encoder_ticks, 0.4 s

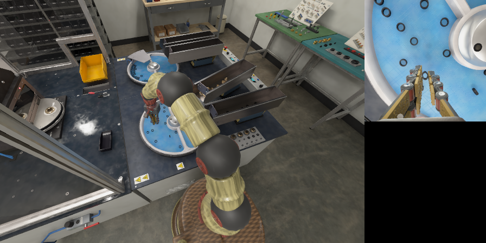R joints -13 33 31 72 0 44 49, 678 147 55, 0 -1 -100, -59 -81 1, 11. Torso joints 263. Base. Camera 49 170 902, 55 -20 -81, -33 -94 0
1902,2421,2396,2870,2044,2552,2605,11,263,0,0,2048

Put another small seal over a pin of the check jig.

1905,2410,2396,2879,2044,2556,2603,10,263,0,0,2048
